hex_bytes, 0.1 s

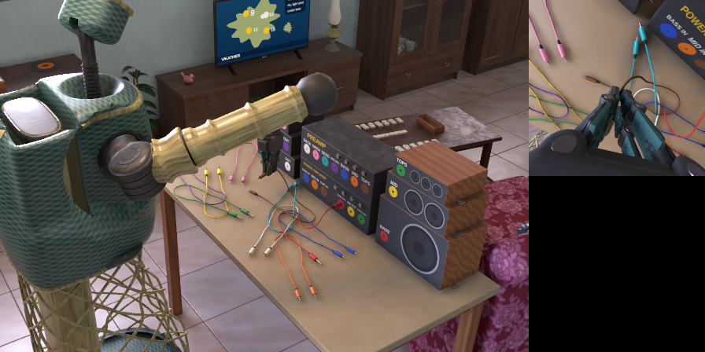R 32 1215 2060, 0 100 0, 80 0 -60, 6. Base. Camera 1350, 1 52 86, 100 -1 0

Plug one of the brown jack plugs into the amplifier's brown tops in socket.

7C68467DB7F7807638FFB800800800
